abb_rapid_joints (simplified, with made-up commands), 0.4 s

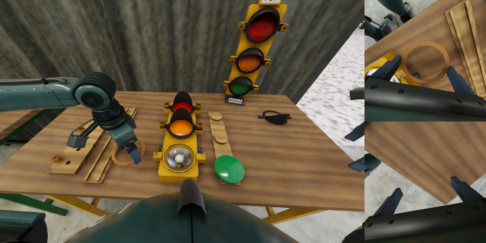R joints 124 95 -106 116 -84 107 -30, 320 -449 1023, -1 0 -100, 79 -61 -1, 110. L joints 103 56 -98 133 97 -87 34, 327 191 967, 0 0 -100, 67 74 0, 103. Torso joints 374. Base. Head 3 44. Camera 111 4 1306, 72 4 -69, 5 -100 0
T_ROB_R: MoveAbsJ [124.2,94.6,-106.5,115.6,-84.2,107.2,-30.0], v10, fine, tool0;
T_ROB_R: g_MoveTo 109.8;
T_ROB_L: MoveAbsJ [102.9,56.3,-98.2,132.7,97.1,-87.2,33.8], v10, fine, tool0;
T_ROB_L: g_MoveTo 103.2;
Set_torso [374.2];
Set_base [0.0,0.0,0.0];
Set_head [3.0,43.9];

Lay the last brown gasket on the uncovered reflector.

T_ROB_R: MoveAbsJ [124.1,94.7,-106.7,115.7,-84.3,106.9,-30.1], v10, fine, tool0;
T_ROB_L: MoveAbsJ [102.3,36.0,-96.9,125.5,98.5,-84.6,46.7], v300, fine, tool0;
T_ROB_L: g_MoveTo 100.2;
Set_torso [375.8];
